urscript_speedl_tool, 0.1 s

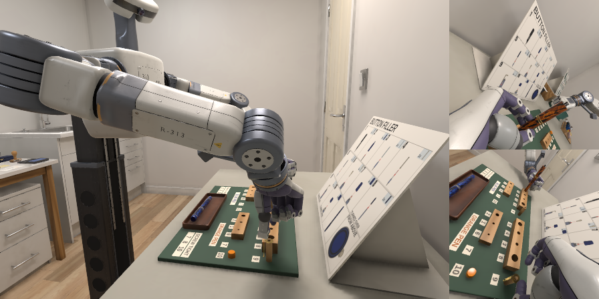R 82 251 462, 0 100 0, 47 0 88, 15, tips 17 26 106, 17 69 107, 6 44 74, -10 40 66, -21 39 60. L 171 233 842, -58 -1 -81, -81 -8 58, 9, tips 16 -33 125, 24 -56 126, 7 -57 125, -10 -43 56, -22 -41 51. Base. Camera 1121, -1 18 98, 100 3 0

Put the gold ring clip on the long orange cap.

speedl(in_tool([-0.005, -0.008, 0.015, 0.00, 0.00, 0.00]), a=5) # right
rq_move(214) # right
set_thumb([0.000, 0.000, 0.000]) # right
set_index([0.000, 0.000, 0.000]) # right
set_middle([0.000, 0.000, 0.000]) # right
set_ring([0.000, 0.000, 0.000]) # right
set_little([0.000, 0.000, 0.000]) # right
speedl(in_tool([0.000, 0.000, 0.000, 0.00, 0.00, 0.00]), a=5) # left
rq_move(255) # left
set_thumb([0.000, 0.000, 0.000]) # left
set_index([0.000, 0.000, 0.000]) # left
set_middle([0.000, 0.000, 0.000]) # left
set_ring([0.000, 0.000, 0.000]) # left
set_little([0.000, 0.000, 0.000]) # left
set_base([0.000, 0.000, 0.00])
